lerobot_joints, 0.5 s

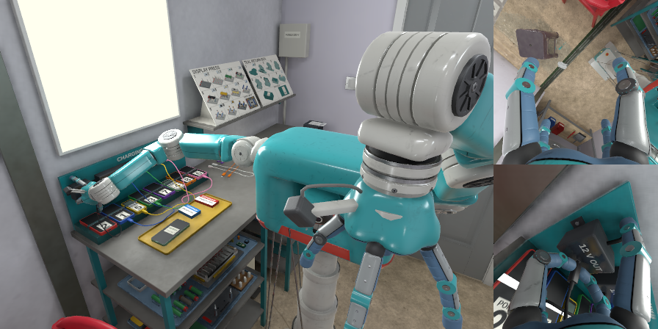R joints 14 87 -30 80 -156 85 1, 331 -834 157, -10 -90 -41, -97 0 25, 6, tips 0 -9 110, 81 0 119, 0 11 111, -81 0 119. L joints 127 36 -104 31 -52 113 -69, 538 219 488, 0 -1 -100, 0 -100 1, 126, tips 0 73 123, 73 0 123, 0 -73 123, -73 0 123. Torso joints 514. Base. Camera 803 245 741, -75 -51 -42, -56 83 -2
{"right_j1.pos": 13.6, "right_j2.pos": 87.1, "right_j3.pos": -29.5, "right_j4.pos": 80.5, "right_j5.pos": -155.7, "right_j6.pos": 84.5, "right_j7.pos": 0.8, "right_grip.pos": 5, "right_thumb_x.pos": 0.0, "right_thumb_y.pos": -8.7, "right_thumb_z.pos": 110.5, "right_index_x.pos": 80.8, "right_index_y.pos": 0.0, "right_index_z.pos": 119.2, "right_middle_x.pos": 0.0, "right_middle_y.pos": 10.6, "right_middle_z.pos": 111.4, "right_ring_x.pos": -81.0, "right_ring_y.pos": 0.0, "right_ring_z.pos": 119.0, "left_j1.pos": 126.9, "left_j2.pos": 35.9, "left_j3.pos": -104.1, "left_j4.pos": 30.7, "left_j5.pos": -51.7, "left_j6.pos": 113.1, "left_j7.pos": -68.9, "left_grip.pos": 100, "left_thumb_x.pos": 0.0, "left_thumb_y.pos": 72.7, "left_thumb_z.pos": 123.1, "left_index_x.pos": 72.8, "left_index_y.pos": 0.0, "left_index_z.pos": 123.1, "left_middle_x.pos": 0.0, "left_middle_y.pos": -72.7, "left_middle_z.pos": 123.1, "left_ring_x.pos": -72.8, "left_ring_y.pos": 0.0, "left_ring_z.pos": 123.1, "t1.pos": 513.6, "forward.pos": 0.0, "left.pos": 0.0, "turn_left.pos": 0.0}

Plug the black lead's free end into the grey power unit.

{"right_j1.pos": 13.7, "right_j2.pos": 87.0, "right_j3.pos": -29.6, "right_j4.pos": 80.2, "right_j5.pos": -155.8, "right_j6.pos": 84.3, "right_j7.pos": 0.7, "right_grip.pos": 15, "right_thumb_x.pos": 0.0, "right_thumb_y.pos": -15.8, "right_thumb_z.pos": 111.3, "right_index_x.pos": 95.4, "right_index_y.pos": 0.0, "right_index_z.pos": 109.6, "right_middle_x.pos": 0.0, "right_middle_y.pos": 15.2, "right_middle_z.pos": 111.0, "right_ring_x.pos": -96.5, "right_ring_y.pos": 0.0, "right_ring_z.pos": 108.8, "left_j1.pos": 126.9, "left_j2.pos": 35.9, "left_j3.pos": -104.1, "left_j4.pos": 30.8, "left_j5.pos": -51.6, "left_j6.pos": 113.1, "left_j7.pos": -68.8, "left_grip.pos": 100, "left_thumb_x.pos": 0.0, "left_thumb_y.pos": 72.7, "left_thumb_z.pos": 123.1, "left_index_x.pos": 72.8, "left_index_y.pos": 0.0, "left_index_z.pos": 123.1, "left_middle_x.pos": 0.0, "left_middle_y.pos": -72.8, "left_middle_z.pos": 123.1, "left_ring_x.pos": -72.8, "left_ring_y.pos": 0.0, "left_ring_z.pos": 123.1, "t1.pos": 513.6, "forward.pos": 0.0, "left.pos": 0.0, "turn_left.pos": 0.0}
